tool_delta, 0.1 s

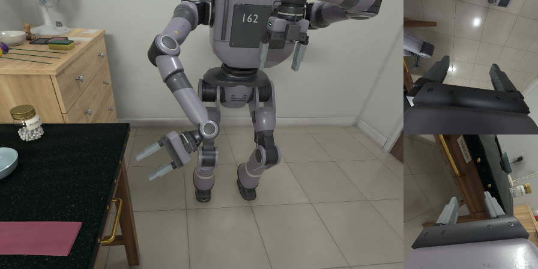R -134 461 518, -84 37 -41, -47 -86 19, 60. L 231 199 680, 0 100 0, 99 0 10, 94. Camera 535, 3 55 83, 100 -5 0

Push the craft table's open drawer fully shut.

done
